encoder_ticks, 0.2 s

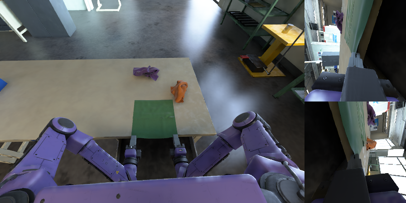R joints 64 34 39 130 -155 -145 95, 333 -146 826, 95 -2 -31, 31 -1 95, 2. L joints 64 24 43 126 -147 -146 94, 340 89 826, 95 -3 -31, -31 1 -95, 2. Torso joints 770. Base. Head -3 54. Camera 122 -4 1476, 58 -3 -81, -5 -100 0
2781,2432,2491,3529,289,403,3123,2,2777,2316,2536,3482,378,382,3122,2,770,0,0,2048,2013,2666

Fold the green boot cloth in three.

2830,2459,2520,3603,352,426,3077,1,2814,2344,2581,3551,445,396,3076,1,770,0,0,2048,2013,2666
